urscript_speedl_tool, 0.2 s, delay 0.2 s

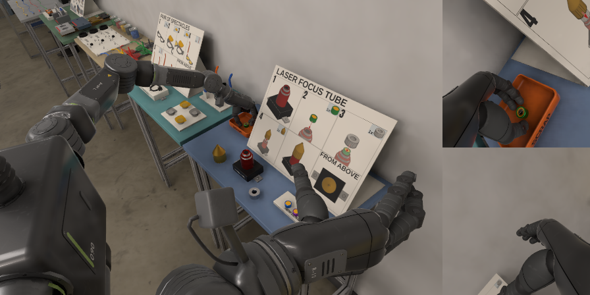R 110 284 243, 36 18 92, 93 -6 -35, 96, tips 15 -12 123, 21 106 124, 4 106 125, -13 107 122, -28 104 102. L -9 734 955, 1 100 0, -99 1 -11, 25, tips 15 -26 125, 24 -67 126, 6 -65 125, -10 -42 56, -22 -42 51. Base. Camera 756, -10 66 74, 99 14 0

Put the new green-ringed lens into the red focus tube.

speedl(in_tool([0.000, 0.001, 0.001, 0.00, 0.00, 0.00]), a=5) # right
rq_move(0) # right
set_thumb([0.000, 0.000, 0.000]) # right
set_index([0.000, 0.000, 0.000]) # right
set_middle([0.000, 0.000, 0.000]) # right
set_ring([0.000, 0.000, 0.000]) # right
set_little([0.000, 0.000, 0.000]) # right
speedl(in_tool([0.031, 0.034, -0.137, 0.00, 0.00, 0.00]), a=5) # left
rq_move(193) # left
set_thumb([0.000, 0.000, 0.000]) # left
set_index([0.000, 0.000, 0.000]) # left
set_middle([0.000, -0.005, 0.000]) # left
set_ring([0.000, -0.001, 0.016]) # left
set_little([0.000, 0.001, 0.008]) # left
set_base([0.000, 0.000, 0.00])
